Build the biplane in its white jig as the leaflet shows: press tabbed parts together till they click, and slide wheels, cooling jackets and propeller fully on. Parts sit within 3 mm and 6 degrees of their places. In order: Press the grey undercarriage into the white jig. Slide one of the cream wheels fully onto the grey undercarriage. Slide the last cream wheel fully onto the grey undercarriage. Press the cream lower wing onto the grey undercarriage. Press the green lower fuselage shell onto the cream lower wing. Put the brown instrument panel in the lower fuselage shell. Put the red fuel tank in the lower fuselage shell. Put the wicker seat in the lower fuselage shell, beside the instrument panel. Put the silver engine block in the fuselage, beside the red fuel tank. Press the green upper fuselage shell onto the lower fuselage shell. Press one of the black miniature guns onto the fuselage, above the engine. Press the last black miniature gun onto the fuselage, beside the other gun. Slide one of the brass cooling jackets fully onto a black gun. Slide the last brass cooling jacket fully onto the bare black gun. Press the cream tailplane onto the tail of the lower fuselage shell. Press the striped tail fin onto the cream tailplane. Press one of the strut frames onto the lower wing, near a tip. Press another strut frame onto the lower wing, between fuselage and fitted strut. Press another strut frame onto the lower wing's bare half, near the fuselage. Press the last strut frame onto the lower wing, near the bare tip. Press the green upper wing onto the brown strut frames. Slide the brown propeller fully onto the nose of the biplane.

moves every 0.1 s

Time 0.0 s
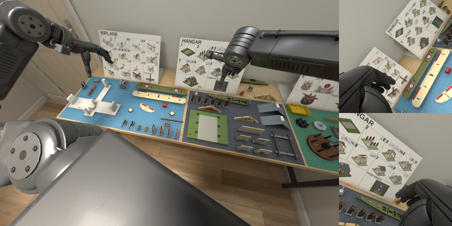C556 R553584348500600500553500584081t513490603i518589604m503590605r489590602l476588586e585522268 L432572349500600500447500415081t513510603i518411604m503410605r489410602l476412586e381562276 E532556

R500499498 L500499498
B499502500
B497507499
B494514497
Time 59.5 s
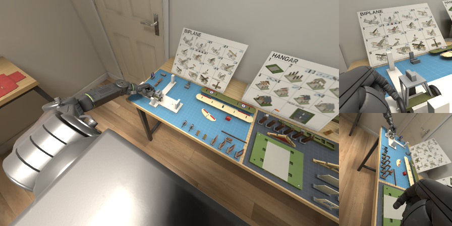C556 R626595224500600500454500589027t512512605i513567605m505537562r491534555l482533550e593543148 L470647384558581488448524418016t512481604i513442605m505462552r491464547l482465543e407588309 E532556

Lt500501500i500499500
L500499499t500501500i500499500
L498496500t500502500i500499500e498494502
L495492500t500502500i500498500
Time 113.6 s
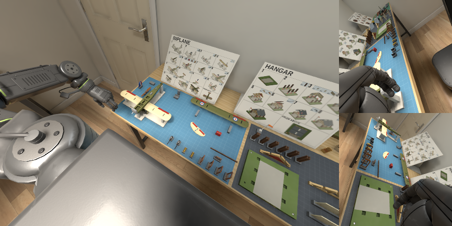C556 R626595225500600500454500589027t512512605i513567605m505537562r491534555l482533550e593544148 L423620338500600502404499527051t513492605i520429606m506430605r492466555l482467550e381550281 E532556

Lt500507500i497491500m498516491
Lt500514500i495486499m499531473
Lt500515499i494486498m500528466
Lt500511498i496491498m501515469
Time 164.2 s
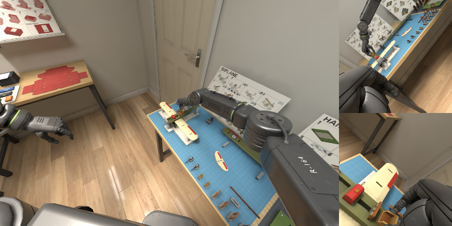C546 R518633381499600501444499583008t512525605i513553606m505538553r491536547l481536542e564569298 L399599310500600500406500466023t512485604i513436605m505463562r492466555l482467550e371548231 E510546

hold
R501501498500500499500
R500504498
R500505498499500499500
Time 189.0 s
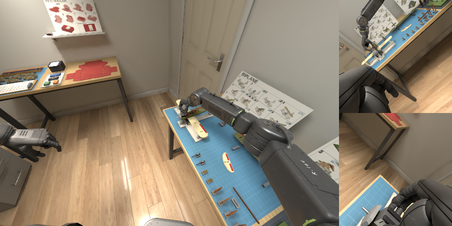C544 R519630384498600499457500591018t513524605i520555605m505555605r491536547l482535543e569575299 L393600301500600500409500459023t512485604i513436605m505463562r492466555l482467550e372549221 E506545

R499508501
hold
hold
hold
hold
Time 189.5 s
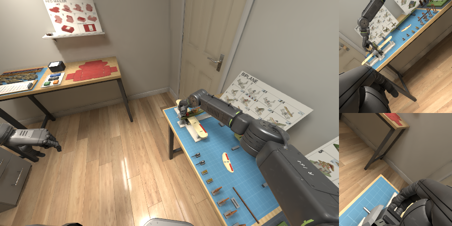C544 R518631384498600500458500591018t513524605i520555605m505555605r491536547l482535543e567576299 L393600301500600500409500459023t512485604i513436605m505463562r492466555l482467550e371549221 E506545

hold
hold
R503499498
hold
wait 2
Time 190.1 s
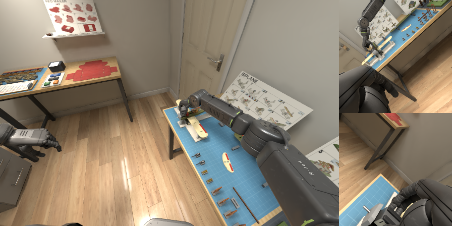C544 R519631384498600500458500591018t513524605i520555605m505555605r491536547l482535543e567576299 L393600301500600500409500459023t512485604i513436605m505463562r492466555l482467550e371549221 E506545

hold
R501501498501500499500
R500503498501499497500
hold
hold
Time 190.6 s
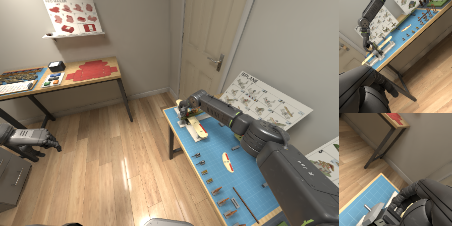C544 R519632384500600500457500590018t513524605i520555605m505555605r491536547l482535543e567577299 L393600301500600500409500459023t512485604i513436605m505463562r492466555l482467550e371549221 E506545

R501501499501500499500
R501502499
R501504498
R501504498
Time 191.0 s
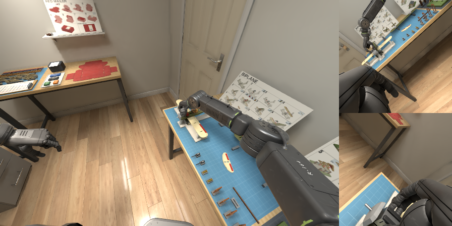C544 R519633384501600501457500590018t513524605i520555605m505555605r491536547l482535543e567577299 L393600301500600500409500459023t512485604i513436605m505463562r492466555l482467550e371549221 E506545

hold
hold
hold
hold
R501495499
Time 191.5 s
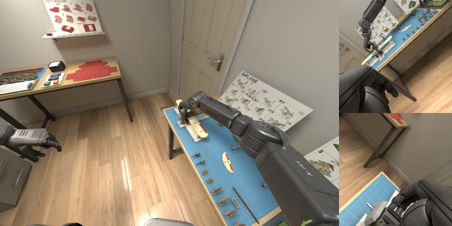C544 R519634384501600501457500590018t513524605i520555605m505555605r491536547l482535543e566577299 L393600301500600500409500459023t512485604i513436605m505463562r492466555l482467550e371549221 E506545

R501492499
R501492499
hold
hold
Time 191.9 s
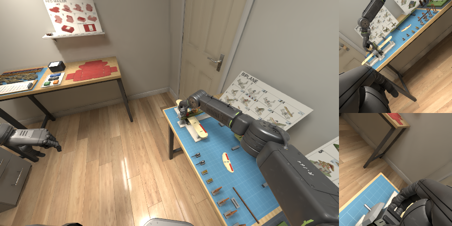C544 R519632384501600501457499590018t513524605i520555605m505555605r491536547l482535543e567577299 L393600301500600500409500459023t512485604i513436605m505463562r492466555l482467550e371549221 E506545

hold
hold
R501499498499500500500
hold
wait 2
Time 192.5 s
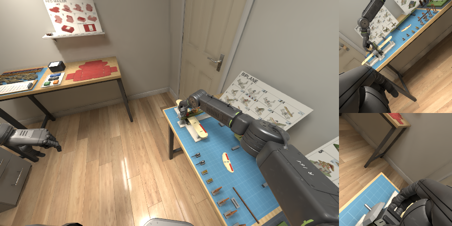C544 R519632384501600500457500590018t513524605i520555605m505555605r491536547l482535543e567576299 L393600301500600500409500459023t512485604i513436605m505463562r492466555l482467550e371549221 E506545

R500500499
R500502499
R501503498
R501503498
hold
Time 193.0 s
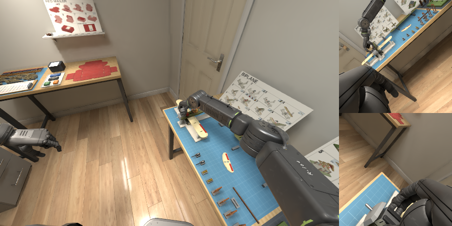C544 R519633384501600500457500590018t513524605i520555605m505555605r491536547l482535543e567577299 L393600301500600500409500459023t512485604i513436605m505463562r492466555l482467550e371549221 E506545

R501501499
hold
hold
hold
R501502498499501500500
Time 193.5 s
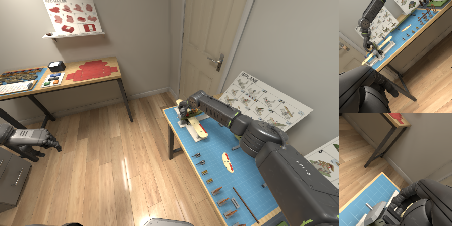C544 R519633384501600500457500590018t513524605i520555605m505555605r491536547l482535543e566577299 L393600301500600500409500459023t512485604i513436605m505463562r492466555l482467550e371549221 E506545

R501505497
R501506498
R500506498
hold
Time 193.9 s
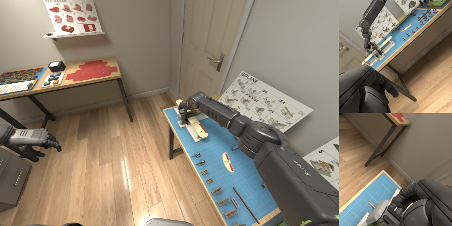C544 R519635384501600499458501591018t513525605i520555605m505555605r491536547l482535543e565578299 L393600301500600500409500459023t512485604i513436605m505463562r492466555l482467550e372549221 E506545

hold
R501500498
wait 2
R501499498t501505499i499498500m500498499
Rt500499500i500499500m500499500
Ri500501500m500501500
R501498498t500498500i500501500m500501500
R501493498t500498500i500502500m500502500
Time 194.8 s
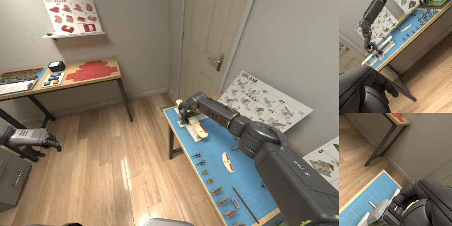C544 R519636383501600499458501591021t513523605i520557605m505557605r491536547l482535543e565578299 L393600301500600500409500459023t512485604i513436605m505463562r492466555l482467550e371549221 E506545

R501487498t500497500i500503500m500503500
R501478499t500494500i500505500m500505500r500499503l500498502
R501472499t500495500i500504500m500504500l500499502
R501472499i500501500m500502500r500498504l501498505
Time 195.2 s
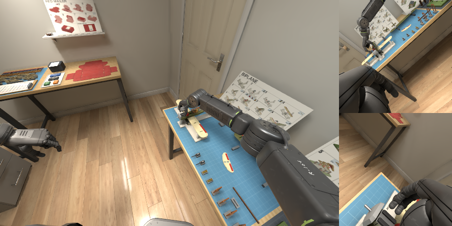C544 R519631383501600499458501591029t513519605i520561605m505561605r491535549l482534544e567576299 L393600301500600500409500459023t512485604i513436605m505463562r492466555l482467550e371549221 E506545

R501477499r500499504l500500503
R500485498r500500503l500500502
Rr500501503l500500501
R501496499r500500502l500500501
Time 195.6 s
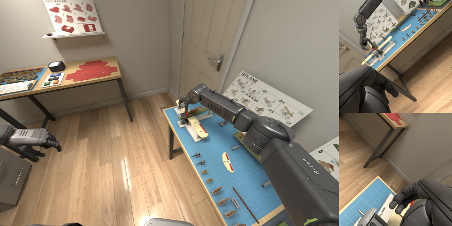C544 R519624383501600499458501591032t512517605i520561605m505562605r491534553l482534547e569573300 L393600301500600500409500459023t512485604i513436605m505463562r492466555l482467550e371549221 E506545

Rl500500501
Rl500500501
Rr500500501
Rl501500501 B498498498
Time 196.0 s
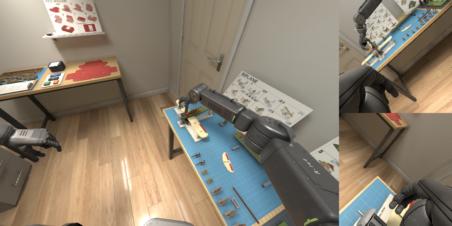C544 R519624383501600499458501591032t512517605i520561605m505562605r492534555l481533549e569573300 L393600301500600500409500459023t512485604i513436605m505463562r492466555l482467550e371549221 E506545

B491493492
B480486485
Rl500499501 B469480477
B461474470
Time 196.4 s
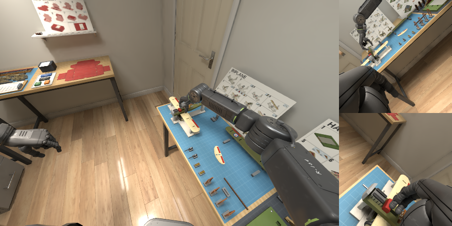C545 R519624382502600499458502591032t512517605i520561605m505562605r492534555l482533550e568573301 L393600300500600499409500459023t512485604i513436605m505463562r492466555l482467550e371549219 E506545

B454469464
B449466460
B447465459
B447465459
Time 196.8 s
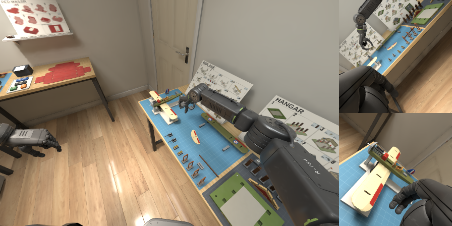C544 R519624383501600499458501591032t512517605i520561605m505562605r492534555l482532550e569573300 L393599301500600500409500459023t512485604i513436605m505463562r492466555l482467550e371549220 E506545

B449466460
B454469464
B461473469
B470479476
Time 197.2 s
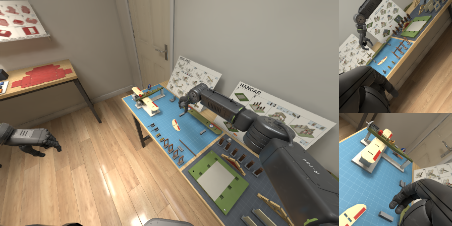C544 R518624384501600499458501591032t512517605i520561605m505562605r492534555l482532550e566573304 L392599302500600500409500459023t512485604i513436605m505463562r492466555l482467550e369549223 E506545

B479486483
B490493492
hold
hold
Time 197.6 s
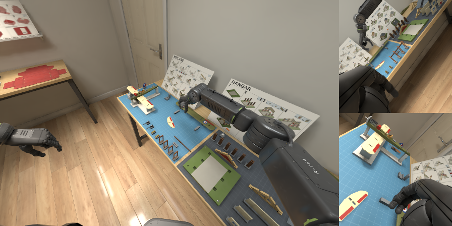C544 R518624384501600499458501591032t512517605i520561605m505562605r492534555l482532550e568573301 L392600302500600500409500459023t512485604i513436605m505463562r492466555l482467550e371549222 E506545

hold
hold
hold
hold
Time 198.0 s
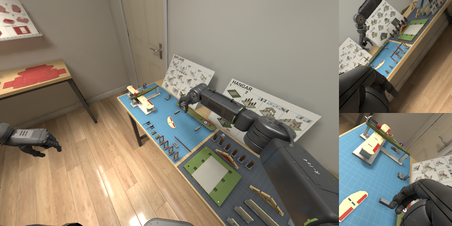C544 R519624384501600499458501591032t512517605i520561605m505562605r492534555l482532550e569573300 L393600301500600500409500459023t512485604i513436605m505463562r492466555l482467550e371549221 E506545

hold
hold
E496500
E480499
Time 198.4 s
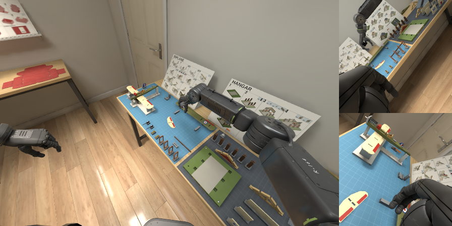C544 R518624384501600499458501591032t512517605i520561605m505562605r492534555l482532550e568573300 L393600301500600500409500459023t512485604i513436605m505463562r492466555l482467550e372549220 E506545

E452498
E419496
E389494
E366493
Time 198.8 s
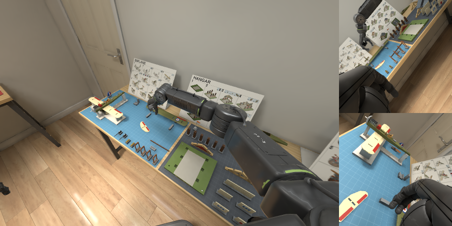C543 R463625381502600500429501570032t512517605i520561605m505562605r492534555l482532550e539574320 L374600260500600500429500430023t512485604i513436605m505463562r492466555l482467550e382550177 E485544

E353492
E352492
E363493
E385494
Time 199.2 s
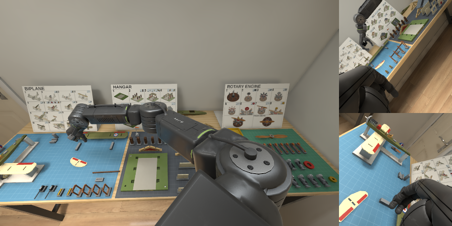C542 R388625340502600501403501522032t512517605i520561605m505562605r492534555l482532550e485574328 L376601190500600500477500403023t512485604i513436605m505463562r492466555l482467550e427550124 E454542

E416496
E451498
hold
hold
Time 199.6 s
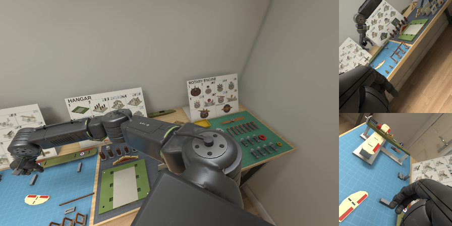C541 R361626304501600501400501494032t512517605i520561605m505562605r492534555l482532550e457575320 L392601157500600500505500400023t512485604i513436605m505463562r492466555l482467550e459550107 E437541

hold
hold
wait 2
R507499503500501500500t500497500i500503500m500503500
R514499507500503500500t500491500i500509500m500509500
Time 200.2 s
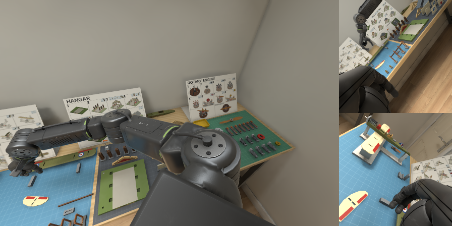C541 R361625303501600501400501493035t512515605i520563605m505563605r492534555l482532550e457575320 L393601156500600500506500400023t512485604i513436605m505463562r492466555l482467550e460550107 E437541

R527500514500507501500t500486500i500514500m500514500
R539501521500511501500t500484500i500516500m500515500
R552502529501515501500
R563502535501517501500
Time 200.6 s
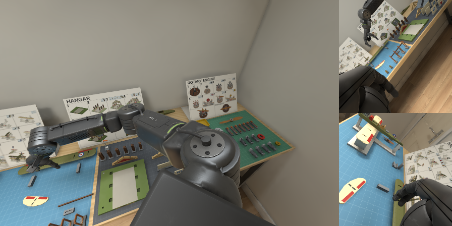C541 R371626308500600502400500503066t512500605i520579605m506579606r492534555l482532550e466576330 L393601156500600500506500400023t512485604i513436605m505463562r492466555l482467550e460550107 E437541

R569502538501519501500m500502500
R572503539500520501500e563500540
R573502539500520501500
R573503539501520501500
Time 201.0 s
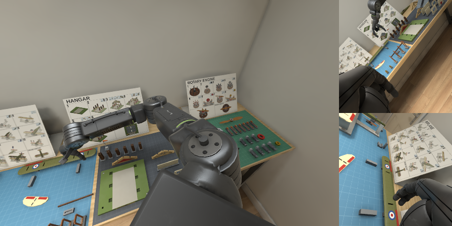C541 R392627321498600503403498524070t512498605i520580605m506580606r492534555l482532550e486577344 L392601156500600500506500400023t512485604i513436605m505463562r492466555l482467550e460550107 E437541

R573503539501520501500
R573503539501520501500
R573503539500520501500
R573503539500520501500
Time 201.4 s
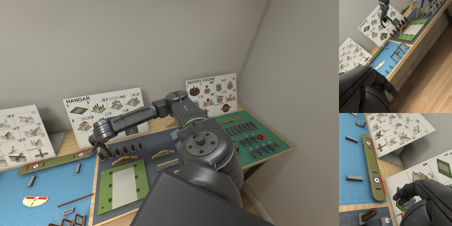C541 R418628335497600504412495548070t512498605i520580605m506581606r492534555l482532550e507575351 L392601156500600500506500400023t512485604i513436605m505463562r492466555l482467550e460551107 E437541

R573504540501520500500
R572506539501520500500
R572507539501521500500
R572508539501520501500
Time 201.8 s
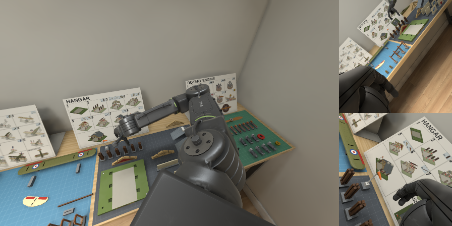C541 R441630347497600506425494566070t512498605i520580605m506581606r492534555l482532550e528569352 L392601156500600500506500400023t512485604i513436605m505463562r492466555l482467550e460551107 E437541

R572508539501520501500
R573508539501520501500
R572507539501520501500
R572507539501520501500
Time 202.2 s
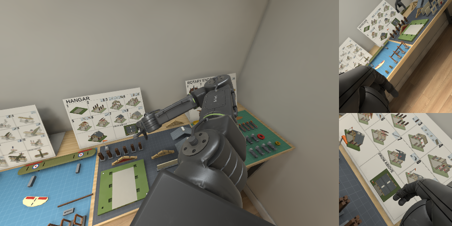C541 R463632360496600507441492581070t512498605i520580605m506581606r492534555l482532550e545559349 L392601156500600500506500400023t512485604i513436605m505463562r492466555l482467550e459551107 E437541

R571507539501520501500
R570507539501520501500e533471483
R562508542501519501500
R550509546501516501500
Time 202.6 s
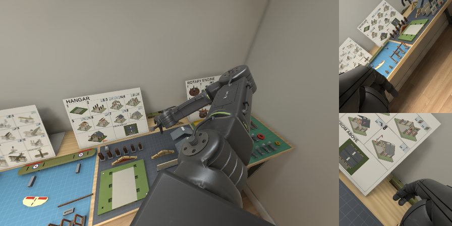C541 R482634371496600509458490590070t512498605i520580605m506581606r492534555l482532550e555549344 L392601156500600500506500400023t512485604i513436605m505463562r492466555l482467550e459551107 E437541

R529513555501511500500
R509515563501507500500
R491517569
R481517572
